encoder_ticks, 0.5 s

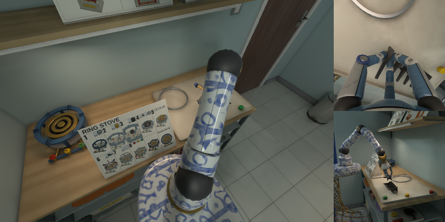R joints 45 45 -6 94 33 34 12, 462 -379 894, 30 1 -95, 4 -100 0, 2, tips 0 -14 146, 5 5 145, -5 5 146. Torso joints 582. Base. Camera 7 116 1600, 55 -28 -79, -46 -89 0
2557,2560,1975,3123,2428,2435,2181,2,0,-14,146,5,5,145,-5,5,146,582,0,0,2048

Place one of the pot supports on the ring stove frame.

2447,2525,2011,3145,2367,2437,2149,13,0,6,135,-15,-9,129,16,-10,128,582,0,0,2048
